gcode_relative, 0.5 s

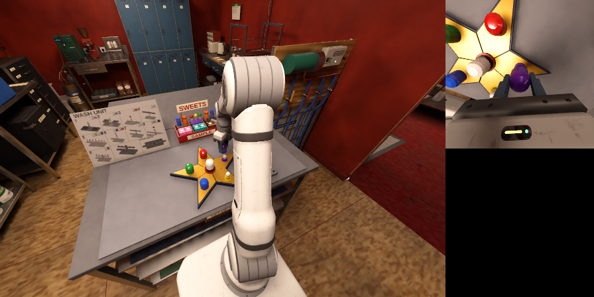R 517 -145 1000, 0 0 -100, 53 -85 0, 41. Base. Camera -1 113 1529, 66 -32 -68, -44 -90 0

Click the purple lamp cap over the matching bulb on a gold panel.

G91 G1 X-7.3 Y-4.5 Z-31.7 A0.0 B0.0 C0.0 S29.4
